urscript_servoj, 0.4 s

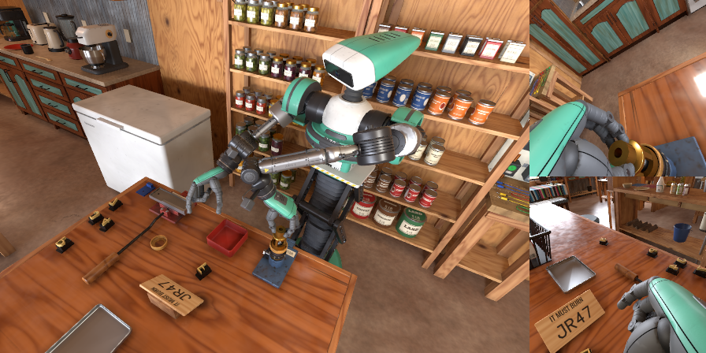R joints 46 26 -33 104 11 -88 95, 611 -142 212, 47 41 -78, 66 -75 0, 48, tips 15 4 125, 15 90 126, 6 43 74, -10 40 66, -21 39 60. L joints 111 -1 -123 60 116 -109 167, 490 63 172, 1 0 -100, 46 -89 1, 20, tips 17 -29 124, 25 -64 125, 6 -63 125, -10 -42 56, -22 -42 51. Torso joints 369. Base. Camera 944 328 794, -62 -47 -62, -64 77 6
servoj([0.8008, 0.4496, -0.5821, 1.8120, 0.2004, -1.5327, 1.6623]) # right
rq_move(128) # right
set_thumb([0.015, 0.004, 0.125]) # right
set_index([0.015, 0.090, 0.126]) # right
set_middle([0.006, 0.043, 0.074]) # right
set_ring([-0.010, 0.040, 0.066]) # right
set_little([-0.021, 0.039, 0.060]) # right
servoj([1.9313, -0.0157, -2.1456, 1.0415, 2.0292, -1.9082, 2.9136]) # left
rq_move(203) # left
set_thumb([0.017, -0.029, 0.124]) # left
set_index([0.025, -0.064, 0.125]) # left
set_middle([0.006, -0.063, 0.125]) # left
set_ring([-0.010, -0.042, 0.056]) # left
set_little([-0.022, -0.042, 0.051]) # left
set_torso([0.369])
set_base([0.000, 0.000, 0.0000])

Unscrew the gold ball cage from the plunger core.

rq_move(126) # right
set_thumb([0.015, 0.003, 0.125]) # right
set_ring([-0.010, 0.040, 0.067]) # right
servoj([1.9331, -0.0138, -2.1446, 1.0451, 2.0290, -1.9067, 2.9133]) # left
rq_move(192) # left
set_thumb([0.017, -0.026, 0.124]) # left
set_index([0.025, -0.066, 0.125]) # left
set_middle([0.006, -0.066, 0.125]) # left
set_ring([-0.010, -0.043, 0.056]) # left
set_little([-0.021, -0.041, 0.052]) # left
set_base([0.000, 0.000, 0.0001])
